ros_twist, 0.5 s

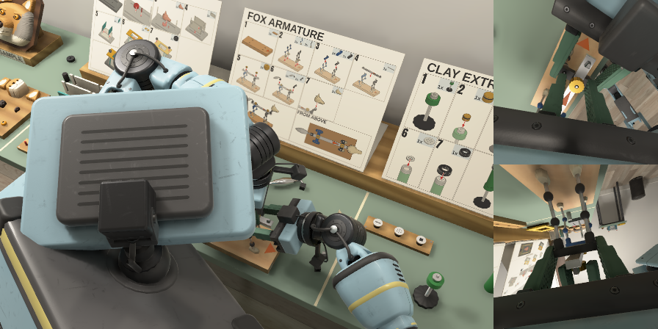R 412 115 118, -38 83 -41, -91 -41 0, 53. L 413 117 145, 0 0 -100, -77 -64 0, 27. Base. Camera 60 -355 991, 37 53 -76, 80 -60 -3

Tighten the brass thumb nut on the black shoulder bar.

right_twist: {linear: {x: 0.000, y: 0.000, z: 0.000}, angular: {x: 0.00, y: 0.00, z: 0.00}}
right_gripper: {position: 0.043}
left_twist: {linear: {x: 0.000, y: 0.000, z: 0.000}, angular: {x: 0.00, y: 0.00, z: 0.03}}
left_gripper: {position: 0.013}
cmd_vel: {linear: {x: 0.000, y: 0.000}, angular: {z: 0.000}}
